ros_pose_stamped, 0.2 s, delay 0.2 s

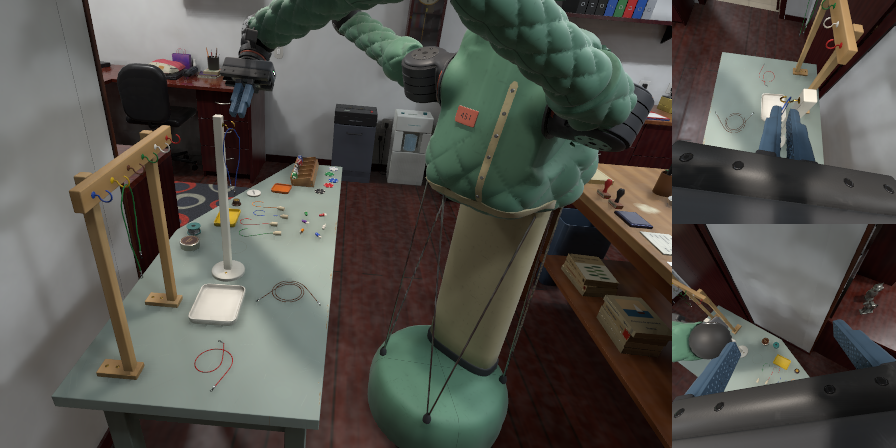R 429 -559 1498, 77 -16 -62, -10 -99 14, 110. L 658 -313 1211, 59 45 -67, 60 -80 0, 8. Camera 1122 489 1461, -61 -62 -50, -74 67 7
right_pose: {position: {x: 0.4287, y: -0.5592, z: 1.4985}, orientation: {x: 0.899, y: -0.015, z: 0.429, w: 0.083}}
right_gripper: {position: 0.1100}
left_pose: {position: {x: 0.6583, y: -0.3127, z: 1.2115}, orientation: {x: -0.867, y: -0.291, z: -0.384, w: 0.129}}
left_gripper: {position: 0.0080}

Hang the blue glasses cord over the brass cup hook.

right_pose: {position: {x: 0.4291, y: -0.5593, z: 1.4982}, orientation: {x: 0.899, y: -0.015, z: 0.429, w: 0.083}}
left_pose: {position: {x: 0.6485, y: -0.3093, z: 1.2176}, orientation: {x: -0.866, y: -0.291, z: -0.386, w: 0.129}}
left_gripper: {position: 0.0480}
